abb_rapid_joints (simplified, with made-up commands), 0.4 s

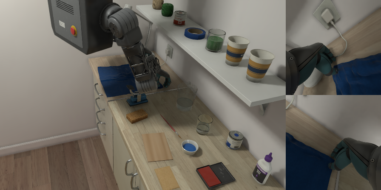R joints 15 15 -47 84 -15 -73 76, 504 -118 23, -1 0 -100, 90 -44 0, 25, tips 15 26 125, 21 67 125, 4 67 126, -12 68 122. L joints 39 19 -56 52 19 -34 29, 662 195 18, 7 10 -99, -98 20 -5, 26, tips 15 -26 124, 21 -67 125, 4 -67 125, -12 -68 122. Torso joints 582. Base. Camera -646 -1049 958, 59 57 -57, 72 -69 6
T_ROB_R: MoveAbsJ [14.7,15.0,-46.5,84.3,-14.8,-72.9,75.8], v10, fine, tool0;
T_ROB_R: g_MoveTo 25.4;
T_ROB_R: Set_thumb [15.1,26.5,124.7];
T_ROB_R: Set_index [20.6,66.7,125.3];
T_ROB_R: Set_middle [4.1,67.0,125.7];
T_ROB_R: Set_ring [-12.4,67.8,121.5];
T_ROB_L: MoveAbsJ [38.8,19.5,-56.0,51.9,19.5,-34.3,28.8], v10, fine, tool0;
T_ROB_L: g_MoveTo 26.2;
T_ROB_L: Set_thumb [15.0,-26.1,124.3];
T_ROB_L: Set_index [20.8,-67.3,125.4];
T_ROB_L: Set_middle [4.1,-67.4,125.0];
T_ROB_L: Set_ring [-12.4,-68.3,121.8];
Set_torso [582.1];
Set_base [0.0,0.0,0.0];

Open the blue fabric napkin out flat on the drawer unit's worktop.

T_ROB_R: MoveAbsJ [14.5,14.4,-46.8,81.6,-15.6,-70.7,76.8], v40, fine, tool0;
T_ROB_R: g_MoveTo 23.6;
T_ROB_R: Set_thumb [15.0,29.4,124.6];
T_ROB_R: Set_index [20.6,64.2,125.2];
T_ROB_R: Set_middle [4.1,64.0,125.6];
T_ROB_R: Set_ring [-12.4,65.3,121.5];
T_ROB_L: MoveAbsJ [38.5,18.2,-56.0,49.2,18.9,-32.4,28.8], v30, fine, tool0;
T_ROB_L: g_MoveTo 24.8;
T_ROB_L: Set_thumb [14.9,-28.0,124.3];
T_ROB_L: Set_index [20.8,-64.9,125.4];
T_ROB_L: Set_middle [4.1,-65.4,125.0];
T_ROB_L: Set_ring [-12.4,-65.9,121.7];
